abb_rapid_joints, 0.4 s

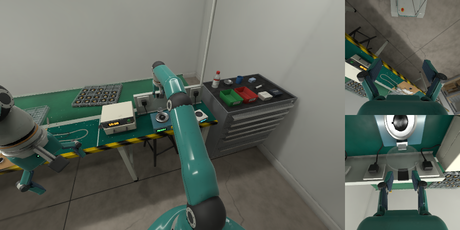R joints 39 44 36 -18 66 7, 534 -678 210, 25 -26 -93, 73 69 0, 46. L joints -45 39 61 -14 94 45, 433 -72 367, 0 0 -100, 0 100 0, 96. Torso joints 494. Camera 101 -73 725, 35 -64 -69, -88 -48 0
T_ROB_R: MoveAbsJ [39.1,44.1,36.2,-17.9,65.5,7.1], vmax, fine, tool0;
T_ROB_R: g_MoveTo 45.9;
T_ROB_L: MoveAbsJ [-44.7,38.7,61.2,-14.1,94.5,45.5], vmax, fine, tool0;
T_ROB_L: g_MoveTo 96.0;
Set_torso [493.8];

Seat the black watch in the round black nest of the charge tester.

T_ROB_R: MoveAbsJ [38.0,36.4,55.8,-23.6,59.1,26.9], vmax, fine, tool0;
